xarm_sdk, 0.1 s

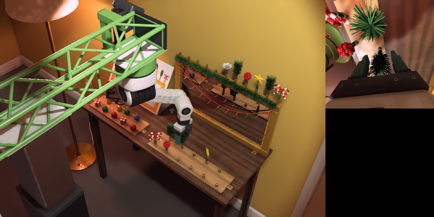R 679 49 86, 0 0 -100, 100 -1 0, 62. Base. Camera -389 -743 1545, 55 48 -69, 65 -76 0
arm.set_servo_cartesian([679.1, 48.7, 86.1, -179.8, 0.1, 89.7])
arm.set_gripper_position(562)
base.move(0.0, 0.0, 0.0)

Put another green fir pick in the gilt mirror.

arm.set_servo_cartesian([679.5, 48.6, 74.5, -180.0, 0.1, 89.7])
base.move(0.0, 0.1, 0.0)
